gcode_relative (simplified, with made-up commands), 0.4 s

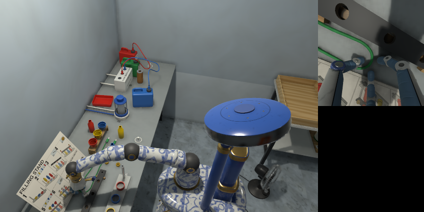R 667 191 15, 1 -2 -100, 7 100 -2, 36, tips 0 -26 147, 22 13 146, -23 13 146. Base. Camera 101 834 1415, 13 -72 -68, -98 -20 3

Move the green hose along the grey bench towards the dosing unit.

G91 G1 X-0.1 Y-0.3 Z-0.6 A0.0 B0.0 C0.0 S26.6
M100 (thumb) 0.0 5.0 0.1
M100 (index) -4.2 -2.1 0.2
M100 (middle) 3.7 -1.8 0.1
